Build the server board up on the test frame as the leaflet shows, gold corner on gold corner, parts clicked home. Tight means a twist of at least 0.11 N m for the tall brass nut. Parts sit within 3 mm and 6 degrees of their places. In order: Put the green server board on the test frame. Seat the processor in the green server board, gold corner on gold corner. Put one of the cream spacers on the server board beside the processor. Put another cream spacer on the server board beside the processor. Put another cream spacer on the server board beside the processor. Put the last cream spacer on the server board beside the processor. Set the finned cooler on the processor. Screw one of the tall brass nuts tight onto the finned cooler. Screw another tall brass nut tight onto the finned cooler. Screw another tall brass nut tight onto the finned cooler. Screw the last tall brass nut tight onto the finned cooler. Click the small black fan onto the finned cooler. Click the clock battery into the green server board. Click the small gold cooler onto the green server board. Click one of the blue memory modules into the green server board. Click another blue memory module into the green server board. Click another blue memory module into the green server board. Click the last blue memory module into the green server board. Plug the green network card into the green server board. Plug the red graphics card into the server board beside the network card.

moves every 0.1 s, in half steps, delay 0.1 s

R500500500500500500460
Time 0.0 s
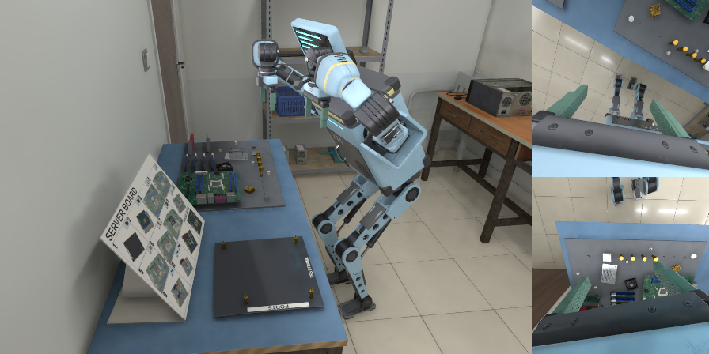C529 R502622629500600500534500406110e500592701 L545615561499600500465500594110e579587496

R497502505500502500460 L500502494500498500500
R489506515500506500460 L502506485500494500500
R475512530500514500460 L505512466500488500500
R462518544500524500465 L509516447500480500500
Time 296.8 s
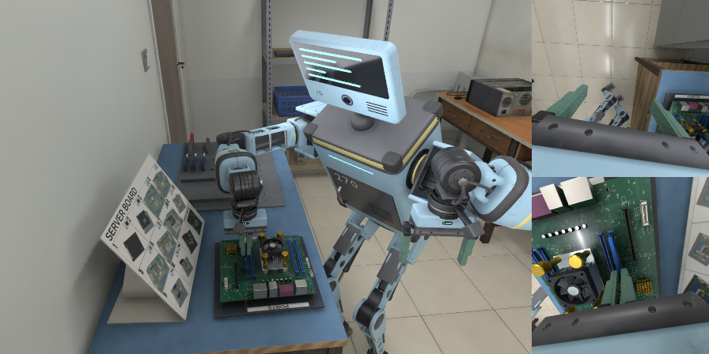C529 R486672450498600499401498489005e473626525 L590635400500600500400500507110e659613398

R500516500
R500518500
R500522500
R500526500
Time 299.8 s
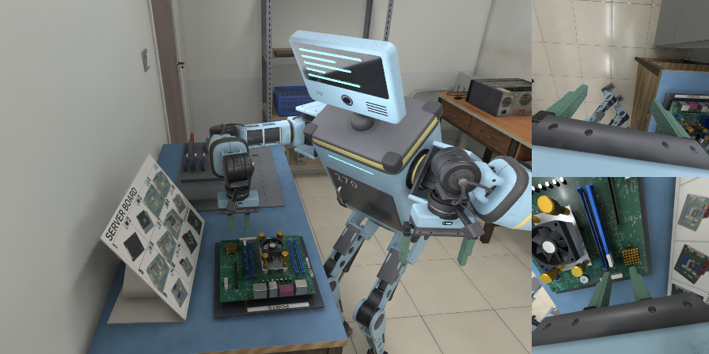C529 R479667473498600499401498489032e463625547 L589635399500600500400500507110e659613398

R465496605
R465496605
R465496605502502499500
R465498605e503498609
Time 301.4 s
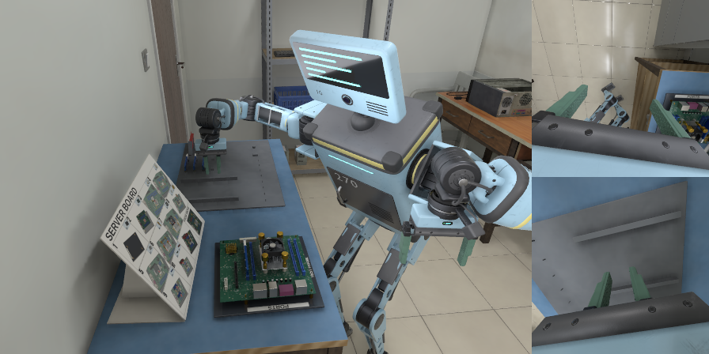C529 R449666565500600500401500490032e487625630 L589635399500600500400500507110e659613398

R465504603e548500543
R465506605e543506534
R465508605
R465510605
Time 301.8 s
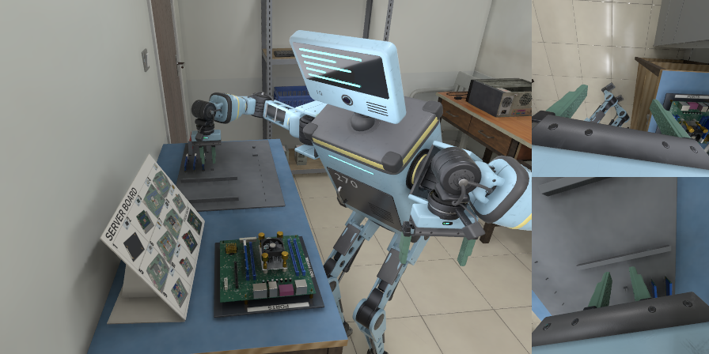C529 R441667588500600499401500490032e498625638 L589635399500600500400500507110e659613398

R466512601
R466516598
R470520590
R477522571
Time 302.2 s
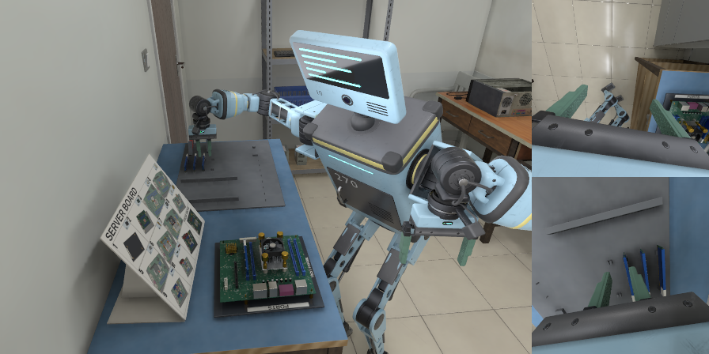C529 R434670609500600499401500490032e503624642 L589635400500600500400500507110e659613398

R484524549e505504503
R491524526e501510502
R494516511e500504500
R498508504
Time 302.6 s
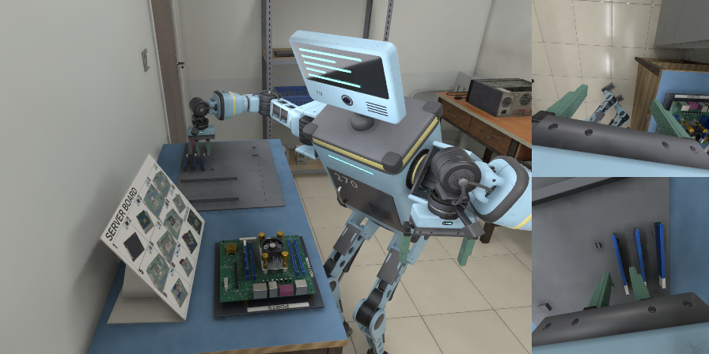C529 R432675617500600500401500490032e504625642 L589635400500600500400500507110e659613398

hold
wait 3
R499500498
hold
R499500498
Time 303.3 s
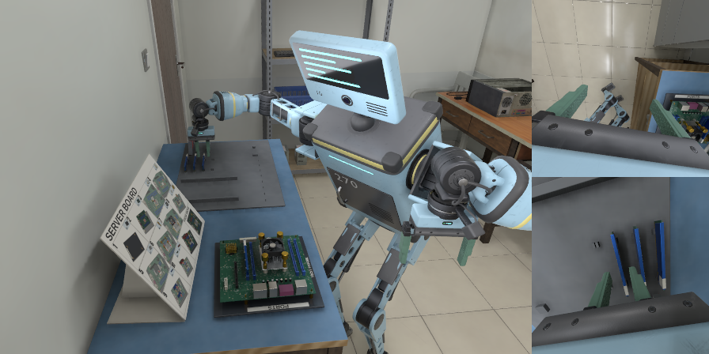C529 R432675617500600500401500490032e504625642 L589635399500600500400500507110e659613398

hold
hold
R500510497502502499500
R499518496
R499522498
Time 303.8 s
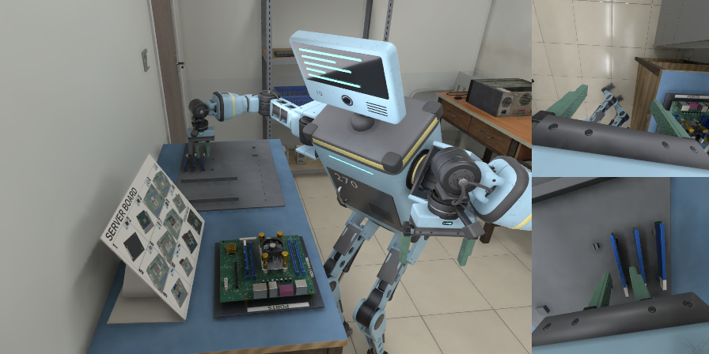C529 R432677616500600500400500491032e503625642 L589635399500600500400500507110e659613398

R500522500
hold
R501504502
hold
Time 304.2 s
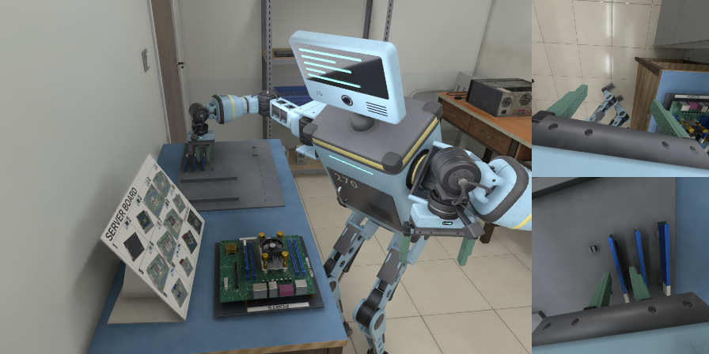C529 R432680616500600500400500491032e503624642 L589635399500600500400500507110e659613398

hold
R500500500500500500468
hold
hold
hold
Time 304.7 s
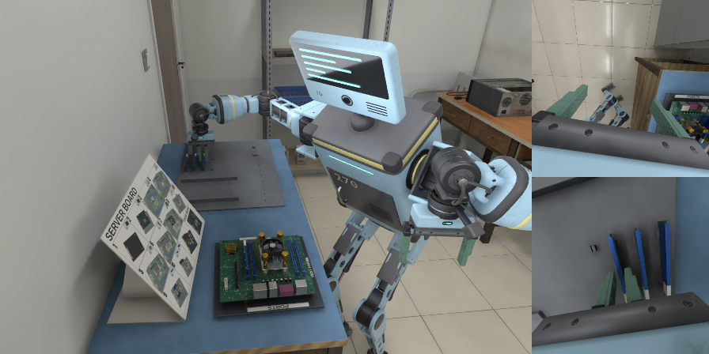C529 R432680616500600500400500491006e503624642 L589635399500600500400500507110e659613398

hold
hold
R500496500
R500492500
R500488500
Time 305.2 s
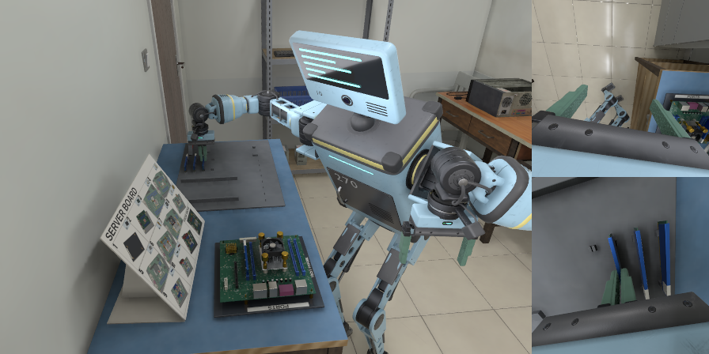C529 R432680616500600500400500491005e503624642 L589635400500600500400500507110e659613398

R500486500
R499480498
R502474496
R511466482
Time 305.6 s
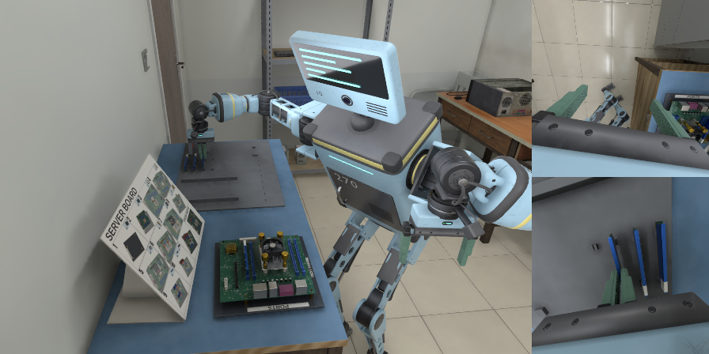C529 R431677616500600500400500491005e503624642 L589635400500600500400500507110e659613398

R522462465
R537464439e501508502
R549472420
R553478409
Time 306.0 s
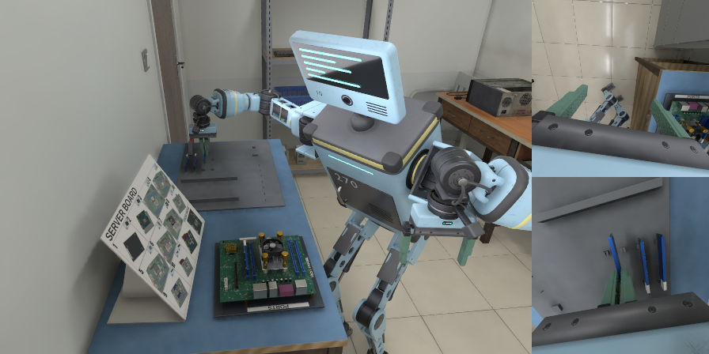C529 R438668606500600501400500491005e504625642 L589635400500600500400500507110e659613398

R553484406
R552488404
R552490401
R550492403
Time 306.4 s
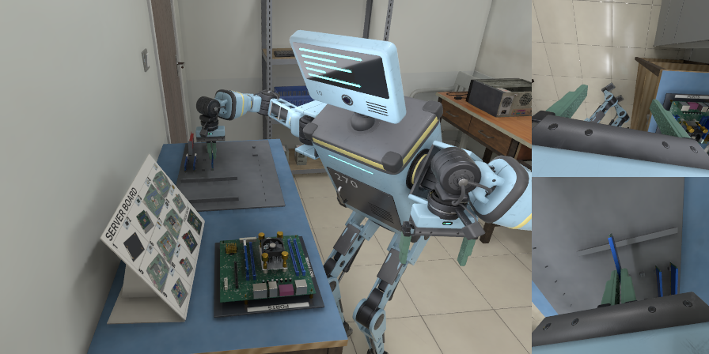C529 R449665586500600501400500491005e499624639 L589635400500600500400500507110e659613398

R548492403
R548494400
R546494401
R544496401498500501500
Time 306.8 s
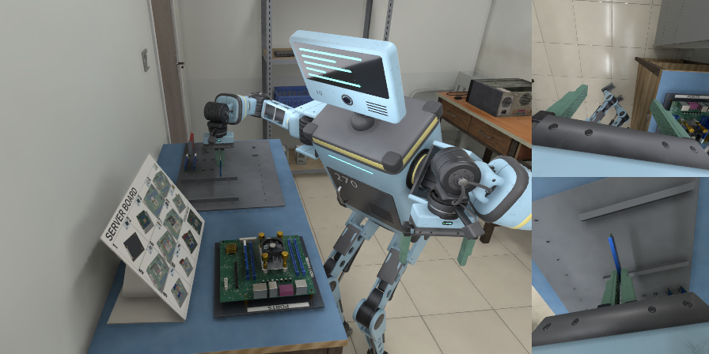C529 R459664564500600501400500491005e488624631 L589635400500600500400500507110e659613398

R542496399
R541496401e434502422
R539496399e436498412
R538498398e441496405
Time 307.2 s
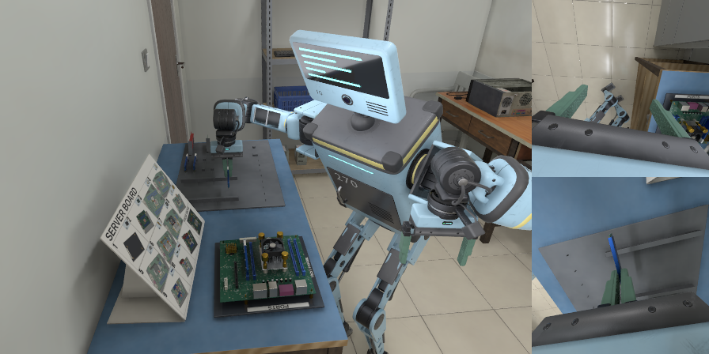C529 R468662542499600501400499491005e473625613 L589635399500600500400500507110e660612398

R535498397498498501500
R534496399
R534498396
R530500397
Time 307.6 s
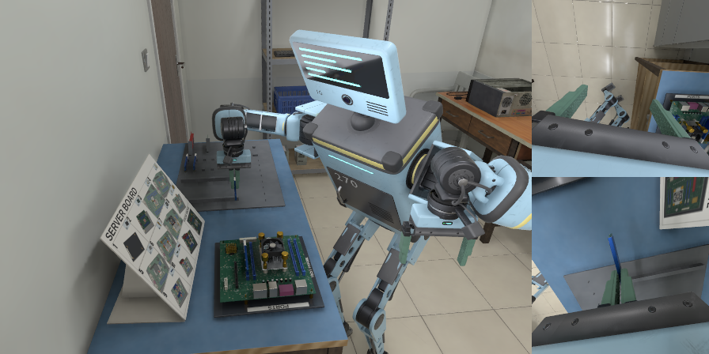C529 R476662520499600500401499490005e463625589 L589635400500600500400500507110e659613398

R530500397e482492391
R528500396498500501500
R527498397500500503500
R525500395
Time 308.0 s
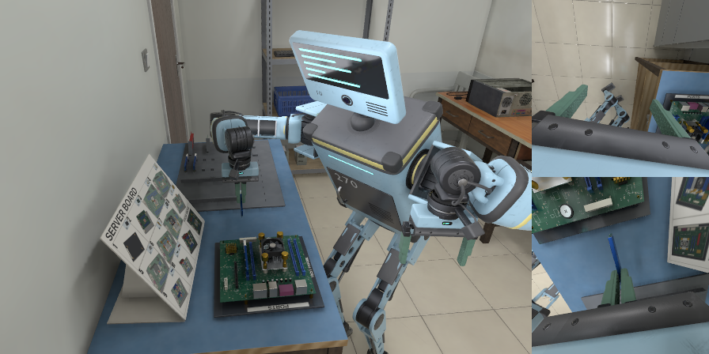C529 R482662497498600501401498490005e461624565 L589635400500600500400500507110e659613398

R524502394
R521504394
R520506395
R518510396
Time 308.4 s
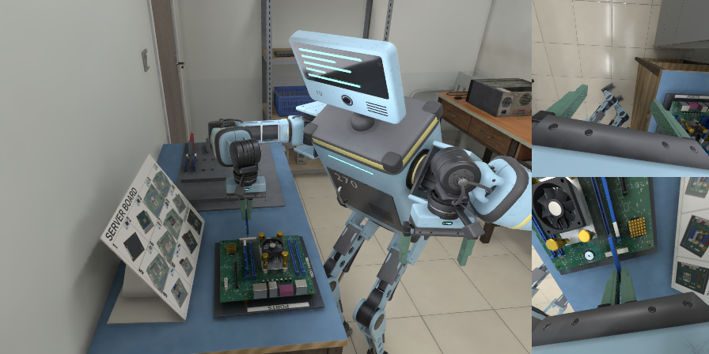C529 R487663474498600501400498490005e465623541 L589635399500600500400500507110e659613398

R515512402
R511514421498498501500
R507516441
R502518463
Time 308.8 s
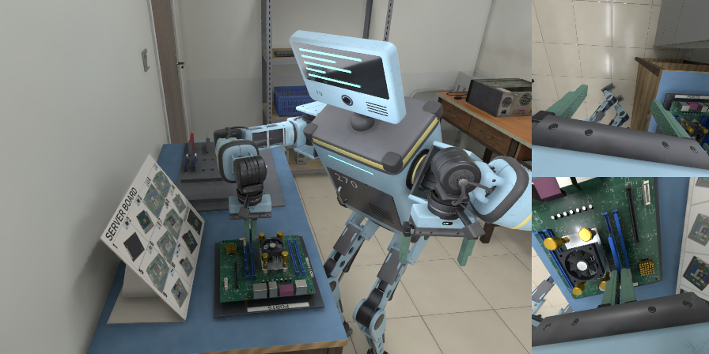C529 R490665454498600501401498489005e473624525 L589635399500600500400500507110e659613398

R501518480498500501500
R501510492
hold
hold
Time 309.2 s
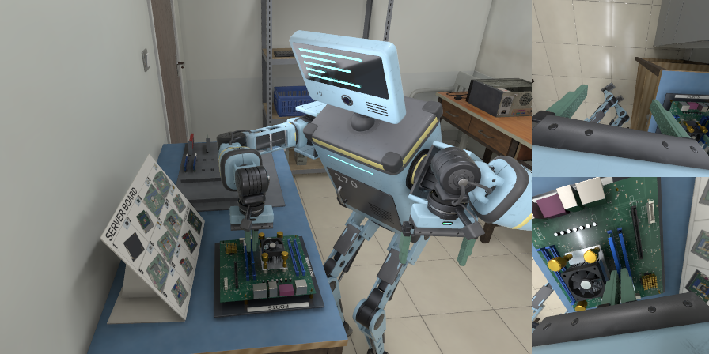C529 R490668450497600500401497489005e474625523 L589635399500600500400500507110e659613398

R498500501
hold
hold
R498500501
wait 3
R503502500
R507504502498500501500
R507506502
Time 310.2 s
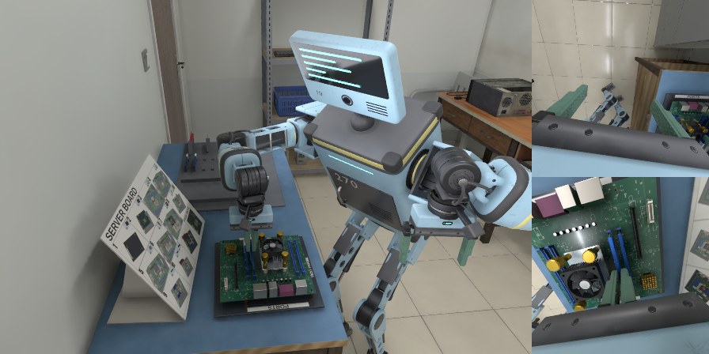C529 R490668450497600500401497489005e474625524 L589635399500600500400500507110e659613398

R504508502
R500510500
R500510500
R500510500
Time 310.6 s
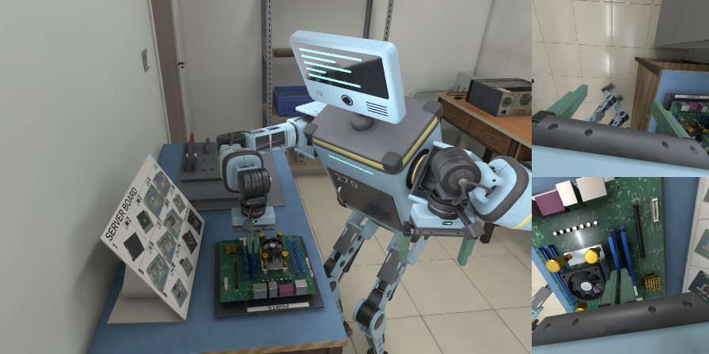C529 R491670450496600500401496489005e474626524 L589635399500600500400500507110e659613398

R500512500e498498504
R498514501
R498514501
R498516501
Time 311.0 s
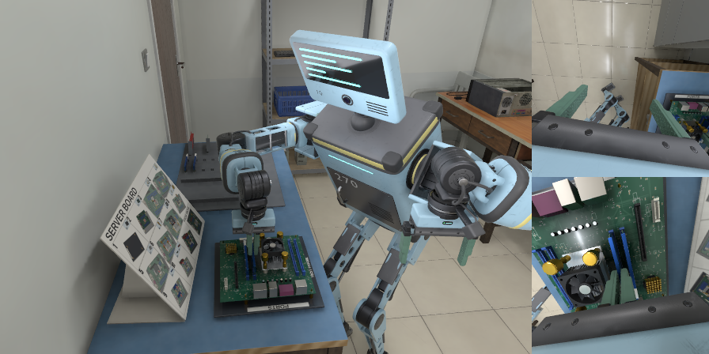C529 R491672450496600499401496489005e473626524 L590635400500600500400500507110e659613398

R498520501
R498522501
R498526501
R500528503
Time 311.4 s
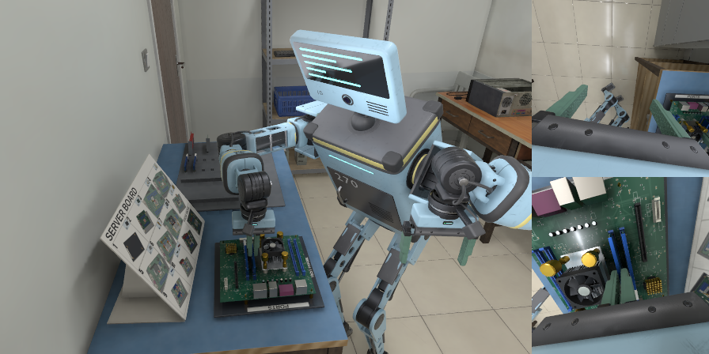C529 R491673450496600499401496489005e473627524 L590635400500600500400500507110e659613398

R501528502
R500530503
R499502498
R498502501502500499500
